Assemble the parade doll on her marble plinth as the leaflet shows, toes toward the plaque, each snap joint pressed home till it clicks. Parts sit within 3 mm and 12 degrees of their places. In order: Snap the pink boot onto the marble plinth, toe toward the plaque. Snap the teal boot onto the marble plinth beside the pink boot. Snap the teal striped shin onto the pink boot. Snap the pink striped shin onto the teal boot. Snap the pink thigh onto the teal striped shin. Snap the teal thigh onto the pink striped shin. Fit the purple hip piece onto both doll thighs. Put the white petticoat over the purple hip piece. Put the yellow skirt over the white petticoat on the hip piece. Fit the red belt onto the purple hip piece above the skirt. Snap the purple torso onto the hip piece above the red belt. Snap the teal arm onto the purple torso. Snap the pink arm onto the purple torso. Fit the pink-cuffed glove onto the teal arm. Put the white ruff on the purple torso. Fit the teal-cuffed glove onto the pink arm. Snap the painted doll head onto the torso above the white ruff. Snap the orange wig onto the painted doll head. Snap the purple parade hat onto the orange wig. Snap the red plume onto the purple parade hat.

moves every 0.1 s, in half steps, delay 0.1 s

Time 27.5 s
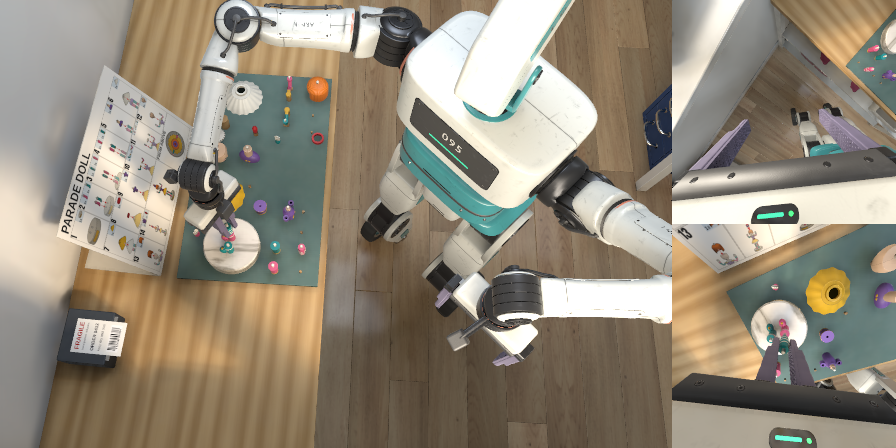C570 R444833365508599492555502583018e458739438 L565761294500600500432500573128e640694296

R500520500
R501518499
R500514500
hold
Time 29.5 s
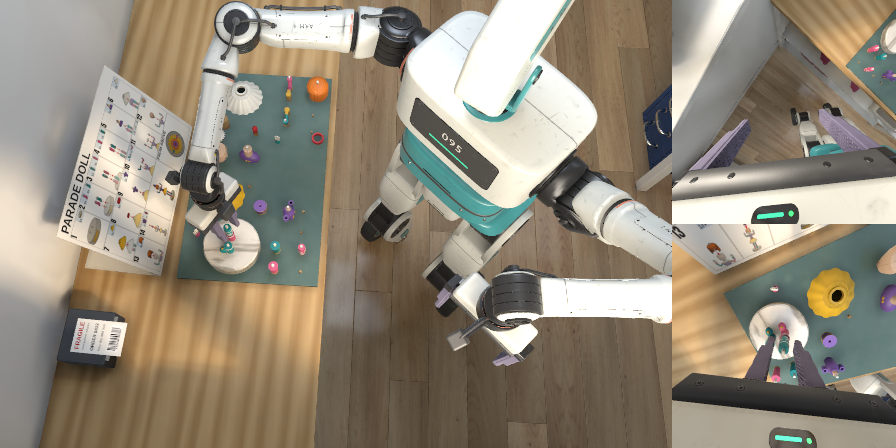C570 R444835365508599492555502583036e458740438 L565761294500600500432500573128e640694296

R510460499
R523450495499500499500
R554464491499500496500
R585486486499500493500e503482503
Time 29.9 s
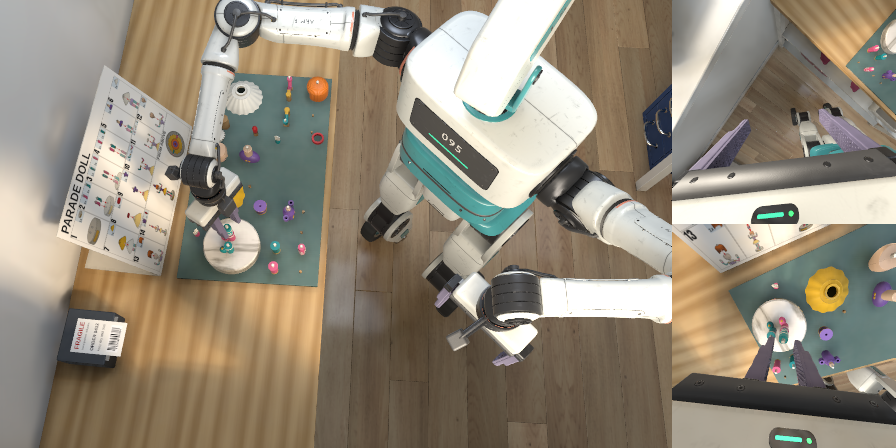C570 R448826364508599491555503583036e459736440 L565761294500600500432500573128e640694296

R603506481497500491500
R611520478496500490500
R610530480496500490500
R603536481496500490500
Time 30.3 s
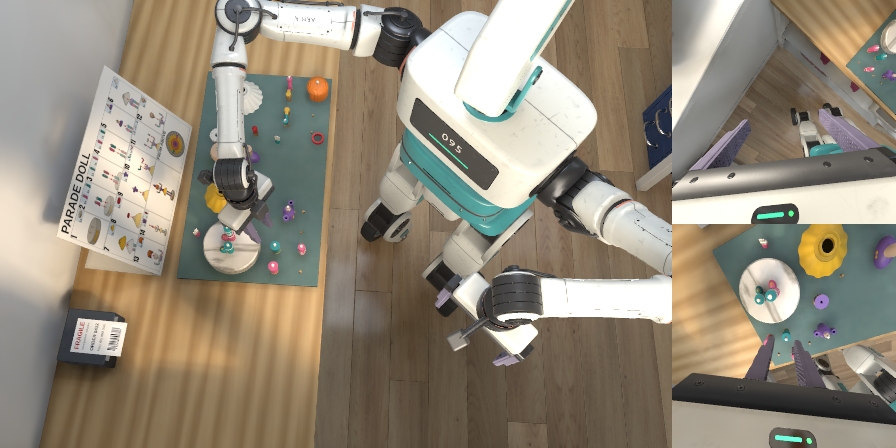C570 R471829361514598489556501583036e459736437 L565761294500600500432500573128e640694296

R584544485
R560548488499500496500
R531540495
R510528499
